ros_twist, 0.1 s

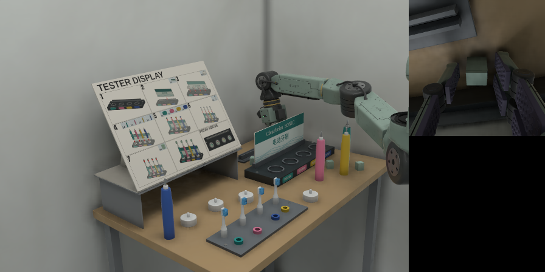R 788 -263 875, -25 6 -97, -23 -97 0, 39. Base. Camera -83 1053 1442, 66 -69 -31, -73 -68 -4

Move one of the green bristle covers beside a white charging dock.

twist: {linear: {x: -0.001, y: -0.001, z: -0.003}, angular: {x: 0.00, y: 0.00, z: 0.00}}
gripper: {position: 0.000}
cmd_vel: {linear: {x: 0.000, y: 0.000}, angular: {z: 0.00}}
